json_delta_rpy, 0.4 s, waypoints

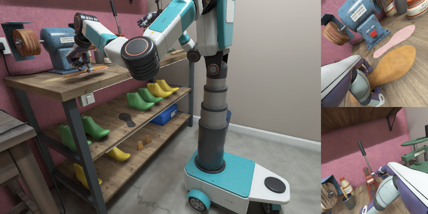R 561 -111 1077, 64 61 -47, 74 -65 17, 93, tips 15 -10 122, 21 103 119, 4 105 123, -13 105 119, -28 101 98. L 491 417 870, 0 0 -100, -100 -4 0, 22, tips 17 -19 107, 16 -78 105, 6 -33 75, -8 -30 68, -17 -31 61. Camera -234 876 1021, 51 -76 -41, -84 -54 -6

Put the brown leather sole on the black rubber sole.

{"right": {"position": {"x": -0.2, "y": 0.2, "z": -0.1}}, "left": {"position": {"x": 0.5, "y": 0.1, "z": 19.2}, "grip": 0.07, "thumb": {"thumb_x": 1.0, "thumb_y": -19.1, "thumb_z": -7.0}, "index": {"index_x": 4.0, "index_y": 19.9, "index_z": -8.0}, "middle": {"middle_x": 0.0, "middle_y": 0.0, "middle_z": -1.8}, "ring": {"ring_x": -0.6, "ring_y": -0.1, "ring_z": -2.3}, "little": {"little_x": 0.9, "little_y": 0.0, "little_z": -0.2}}}
